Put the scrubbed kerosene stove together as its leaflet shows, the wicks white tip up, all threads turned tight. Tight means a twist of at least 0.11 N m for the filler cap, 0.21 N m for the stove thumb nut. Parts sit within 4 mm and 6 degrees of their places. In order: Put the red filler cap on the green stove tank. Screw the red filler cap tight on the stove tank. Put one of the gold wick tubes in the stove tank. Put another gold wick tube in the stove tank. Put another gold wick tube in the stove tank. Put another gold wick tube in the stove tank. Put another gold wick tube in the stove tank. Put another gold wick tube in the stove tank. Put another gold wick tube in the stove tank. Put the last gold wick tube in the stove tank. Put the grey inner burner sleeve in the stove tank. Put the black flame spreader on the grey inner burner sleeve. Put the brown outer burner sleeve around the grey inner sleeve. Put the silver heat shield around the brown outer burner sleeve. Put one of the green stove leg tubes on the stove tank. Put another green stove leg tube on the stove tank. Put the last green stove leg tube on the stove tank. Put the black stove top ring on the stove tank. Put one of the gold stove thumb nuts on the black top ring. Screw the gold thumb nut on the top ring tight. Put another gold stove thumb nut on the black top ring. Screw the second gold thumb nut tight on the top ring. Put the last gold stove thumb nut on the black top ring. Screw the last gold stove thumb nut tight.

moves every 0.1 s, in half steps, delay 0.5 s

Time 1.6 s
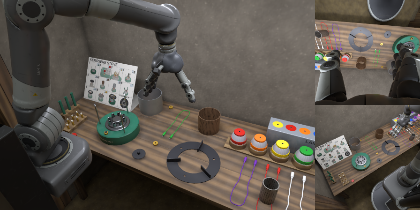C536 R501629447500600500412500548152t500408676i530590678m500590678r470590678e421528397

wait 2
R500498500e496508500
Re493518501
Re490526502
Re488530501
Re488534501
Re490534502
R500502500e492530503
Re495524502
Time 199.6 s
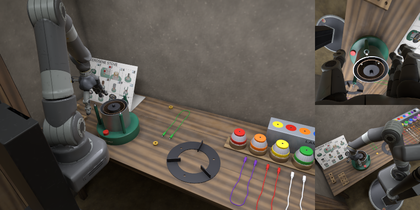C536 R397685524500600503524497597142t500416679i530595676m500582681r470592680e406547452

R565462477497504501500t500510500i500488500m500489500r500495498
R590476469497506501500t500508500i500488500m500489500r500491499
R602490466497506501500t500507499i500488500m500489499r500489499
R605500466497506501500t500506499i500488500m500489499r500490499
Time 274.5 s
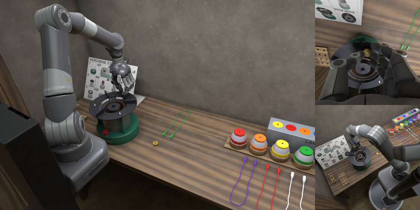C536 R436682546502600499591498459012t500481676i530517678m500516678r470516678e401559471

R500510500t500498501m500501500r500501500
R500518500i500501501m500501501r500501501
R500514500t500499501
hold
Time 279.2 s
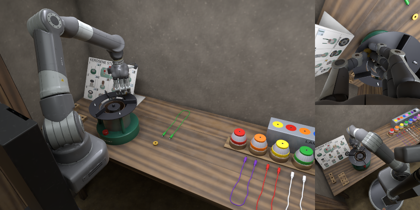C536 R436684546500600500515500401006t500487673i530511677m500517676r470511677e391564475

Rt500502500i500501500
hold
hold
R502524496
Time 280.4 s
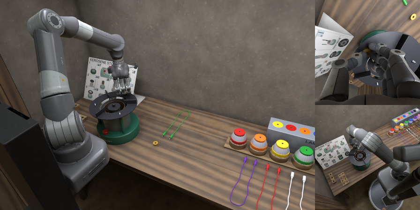C536 R437683545501600498514498401006t500486674i530511677m500515678r470511677e391564475

R500500500500478500500
R500502500
hold
R500504500
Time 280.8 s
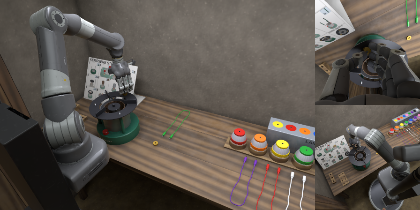C536 R437682545501600498562498422003t500487675i530512678m500514678r470512677e396561472

R502510501
R501518503
R501524503
R500530500
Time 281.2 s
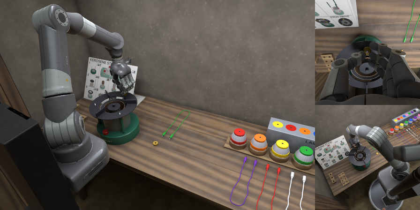C536 R437681545502600499581498442007t500484676i530514678m500514678r470514678e399560471

R499540502m500501502
R499550502500504500500m500501503
R499550502497528501500m500501504
R499550502497552501500m500500504
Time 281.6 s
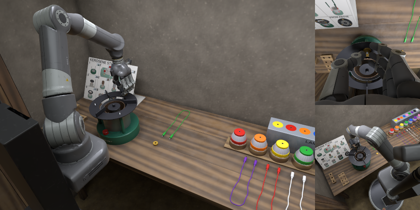C536 R437683545502600499581498441007t500483676i530514678m500514677r470515678e399561472

R497550501497564501500t500499502m500501505
R496550500497564501500
R493550501497542501500t500498503m500502506
R493550501t500497503
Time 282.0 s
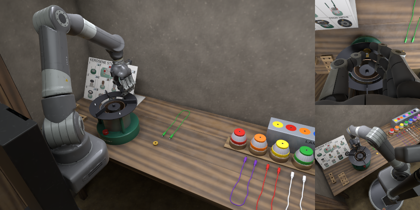C536 R437684545502600500580498440007t500483675i530514678m500514675r470515678e399561473

Rm500504507
Rt500496503
R493548501t500491503i500505500m500510507r500504500
R493530501t500483503i500511500m500519507r500511500
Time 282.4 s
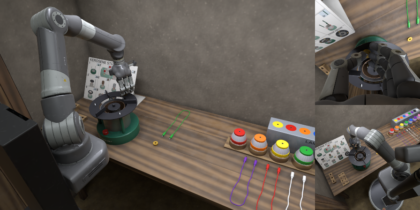C536 R438684546502600500554499416005t500485674i530514678m500513675r470515678e395563474

R491512500t500480502m500522507
R491502500t500480502i500507500m500525507
R494496495t500495499m500526505
R498496495t500503498m500518502
Rt500506499m500497497
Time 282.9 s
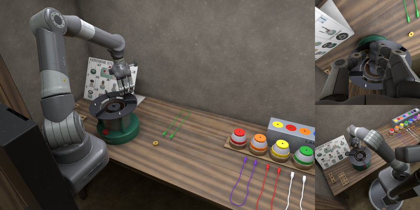C536 R438683545502600499544499410004t500485675i530515678m500512676r470515678e394563475

Rt500504499m500490496
Rm500491497
R499496497t500497499i500505500m500499498r500505499
R501476498t500490500i500511500m500508500r500511500
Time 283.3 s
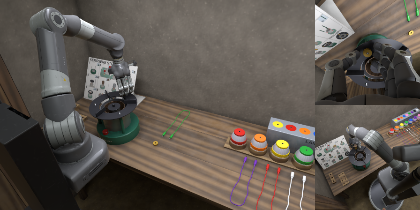C536 R437683546501600498543498410042t500466677i530525678m500532682r470525678e394563473

R501456498500494500500m500509500
R509446487500474500500
R518450473500452500500r500503500
R527468464499436502500
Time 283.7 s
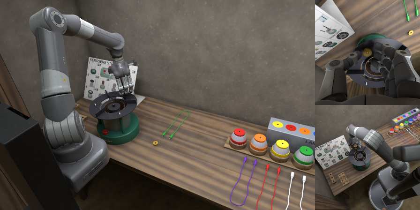C536 R437682546501600498543498410033t500471676i530525678m500528679r470525678e394562473

R529488461499426502500
R530502459500424500500
R530508455500424500500
R533514452500424500500
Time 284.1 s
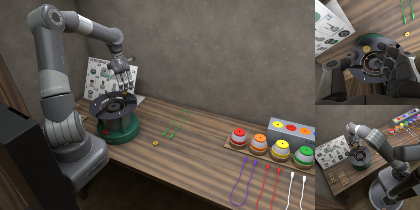C536 R437675545502600498547498412048t500464676i530535678m500535678r470535678e395558469

R537520449498424499500
R538526447497426501500
R539532446499426502500
R541538442500424500500
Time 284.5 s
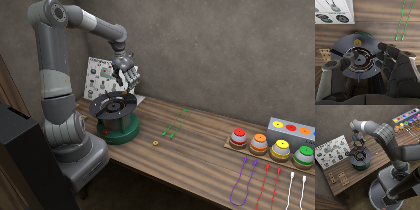C536 R444669536502600500587498452051t500462676i530536678m500536678r470537678e402552460

R541542440500424500500
R541546442500424500500
R540550444498424499500
R539554446498424499500
